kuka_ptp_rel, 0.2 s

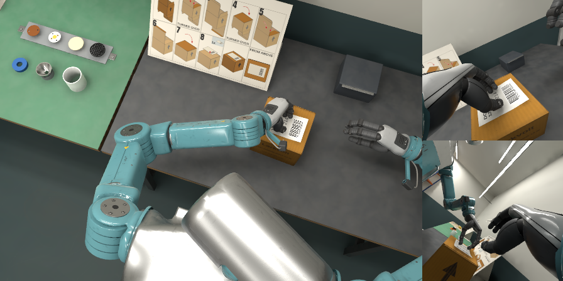R joints 69 51 -93 64 10 77 61, 484 -202 1041, 5 87 -50, 5 50 87, 34, tips 15 22 124, 21 71 125, 4 71 125. L joints 51 19 -67 105 15 -69 78, 496 -32 964, 11 -38 -92, -99 4 -13, 26, tips 15 -27 124, 21 -68 125, 4 -68 125. Torso joints 370. Base. Camera 12 24 2102, 30 11 -95, 32 -95 0

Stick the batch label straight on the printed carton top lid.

R: GRIP(34.5)
L: PTP_REL {A1 0.26, A2 -0.07, A3 0.17, A4 0.36, A5 0.27, A6 -0.54, A7 -0.06}
L: GRIP(32.7)
